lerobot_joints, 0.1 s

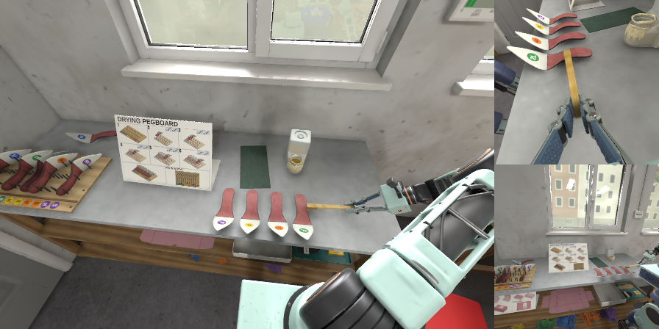R joints 51 72 5 71 28 77 22, 437 -227 45, 4 76 -65, 100 3 9, 13. Torso joints 409. Base. Head 6 49. Camera -2 142 763, 66 7 -75, 10 -99 0
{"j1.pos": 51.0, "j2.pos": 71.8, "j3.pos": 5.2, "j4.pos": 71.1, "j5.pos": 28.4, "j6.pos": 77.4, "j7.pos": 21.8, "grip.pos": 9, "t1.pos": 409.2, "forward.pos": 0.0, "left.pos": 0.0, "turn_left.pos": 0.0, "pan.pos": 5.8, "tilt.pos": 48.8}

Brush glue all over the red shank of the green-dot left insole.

{"j1.pos": 49.7, "j2.pos": 68.8, "j3.pos": 6.1, "j4.pos": 78.3, "j5.pos": 29.7, "j6.pos": 72.7, "j7.pos": 21.2, "grip.pos": 7, "t1.pos": 409.2, "forward.pos": 0.0, "left.pos": 0.1, "turn_left.pos": 0.0, "pan.pos": 5.6, "tilt.pos": 48.7}
